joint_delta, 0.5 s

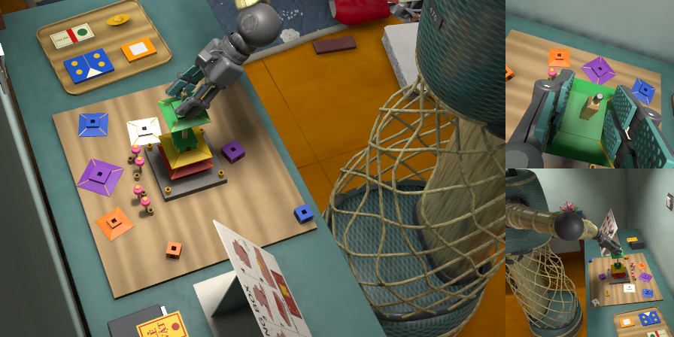R joints 101 36 50 129 26 64 109, 668 -72 265, 68 12 -73, 17 -99 0, 43. Torso joints 823. Camera 821 884 1478, -18 -52 -83, -97 22 7

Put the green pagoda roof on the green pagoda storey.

R415482484447414495532498
